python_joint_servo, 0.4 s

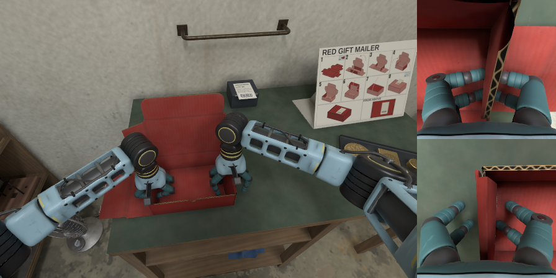R joints 55 30 -70 90 68 -96 -35, 436 -120 16, -18 0 -98, 1 100 -1, 66, tips 19 -43 130, 19 39 129, -19 24 125, -19 -31 128. L joints 45 28 -63 93 52 -93 -36, 454 108 -8, 0 -1 -100, 1 100 -1, 0, tips 19 5 106, 19 -7 106, -19 -5 106, -19 8 106. Torso joints 653. Base. Camera 126 -11 592, 66 -9 -74, -14 -99 0
right.servo_j([0.957, 0.529, -1.227, 1.569, 1.194, -1.680, -0.605])
right.gripper.move(0.066)
right.move_thumb(0.019, -0.043, 0.130)
right.move_index(0.019, 0.039, 0.129)
right.move_middle(-0.019, 0.024, 0.125)
right.move_ring(-0.019, -0.031, 0.128)
left.servo_j([0.786, 0.492, -1.100, 1.626, 0.902, -1.621, -0.634])
left.gripper.move(0.000)
left.move_thumb(0.019, 0.005, 0.106)
left.move_index(0.019, -0.007, 0.106)
left.move_middle(-0.019, -0.005, 0.106)
left.move_ring(-0.019, 0.008, 0.106)
torso.move(0.653)
base.move(0.000, 0.000, 0.000)

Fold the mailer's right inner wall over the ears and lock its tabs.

right.servo_j([0.965, 0.525, -1.215, 1.560, 1.228, -1.710, -0.611])
right.gripper.move(0.072)
right.move_thumb(0.019, -0.045, 0.131)
right.move_index(0.019, 0.044, 0.131)
right.move_middle(-0.019, 0.060, 0.132)
right.move_ring(-0.019, -0.050, 0.132)
left.servo_j([0.775, 0.491, -1.109, 1.608, 0.892, -1.601, -0.642])
left.move_thumb(0.019, -0.004, 0.101)
left.move_index(0.019, 0.007, 0.097)
left.move_middle(-0.019, 0.008, 0.096)
left.move_ring(-0.019, -0.005, 0.097)
torso.move(0.652)
